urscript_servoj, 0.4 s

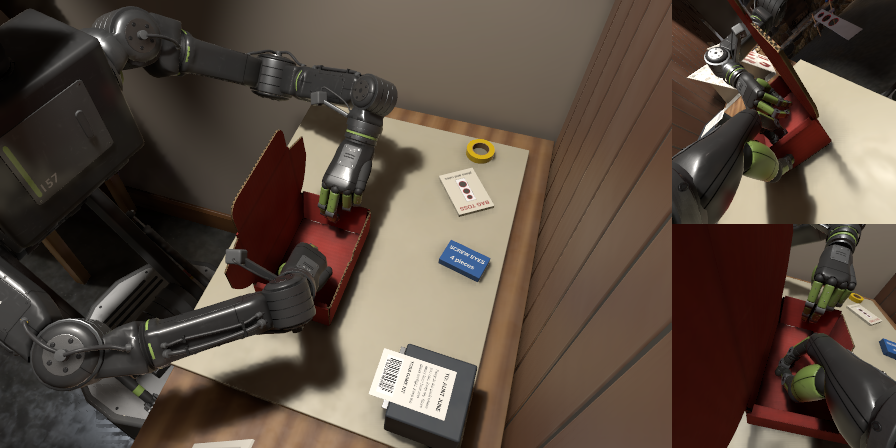R joints 68 4 -73 58 106 -76 -39, 437 104 27, -40 1 -92, -6 100 3, 0, tips 13 56 115, 22 54 123, 8 77 121, -10 43 58, -22 41 52. L joints 28 45 -11 95 94 -92 -60, 439 262 55, 2 -19 -98, -13 97 -19, 11, tips 16 -39 123, 24 -65 125, 6 -64 124, -9 -40 61, -21 -39 55. Torso joints 355. Base. Camera 809 -257 895, -34 47 -81, 84 54 -3
servoj([1.1919, 0.0618, -1.2757, 1.0174, 1.8510, -1.3292, -0.6877]) # right
rq_move(255) # right
set_thumb([0.013, 0.056, 0.115]) # right
set_index([0.022, 0.054, 0.123]) # right
set_middle([0.008, 0.077, 0.121]) # right
set_ring([-0.010, 0.043, 0.058]) # right
set_little([-0.022, 0.041, 0.052]) # right
servoj([0.4934, 0.7907, -0.1915, 1.6523, 1.6456, -1.6092, -1.0435]) # left
rq_move(226) # left
set_thumb([0.016, -0.039, 0.123]) # left
set_index([0.024, -0.065, 0.125]) # left
set_middle([0.006, -0.064, 0.124]) # left
set_ring([-0.009, -0.040, 0.061]) # left
set_little([-0.021, -0.039, 0.055]) # left
set_torso([0.355])
set_base([0.000, 0.000, 0.0000])

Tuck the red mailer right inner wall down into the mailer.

servoj([1.1848, 0.0562, -1.2939, 0.9990, 1.8348, -1.3337, -0.6856]) # right
set_thumb([0.017, 0.061, 0.114]) # right
set_index([0.022, 0.046, 0.120]) # right
set_middle([0.006, 0.080, 0.125]) # right
set_ring([-0.010, 0.043, 0.056]) # right
set_little([-0.022, 0.042, 0.051]) # right
servoj([0.4980, 0.7889, -0.1935, 1.6502, 1.6455, -1.6100, -1.0422]) # left
rq_move(211) # left
set_thumb([0.016, -0.037, 0.123]) # left
set_index([0.024, -0.069, 0.125]) # left
set_middle([0.006, -0.068, 0.124]) # left
set_ring([-0.009, -0.040, 0.062]) # left
set_little([-0.021, -0.039, 0.056]) # left
set_base([0.000, 0.000, -0.0006])
